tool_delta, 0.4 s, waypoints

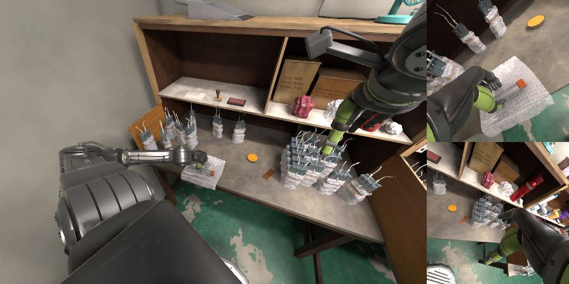R 258 204 230, 0 100 0, 68 0 74, 96, tips 15 -12 123, 21 106 124, 4 106 125, -13 107 122, -28 104 102. L -58 618 450, 6 100 0, -40 2 -92, 30, tips 15 -23 125, 21 -68 126, 4 -68 125, -13 -67 122, -28 -66 109. Camera 1417, 0 69 72, 100 0 0

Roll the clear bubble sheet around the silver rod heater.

R499499500500500500500 L501556472513497498509t500503500i500495500m500495500r500493500l501490500
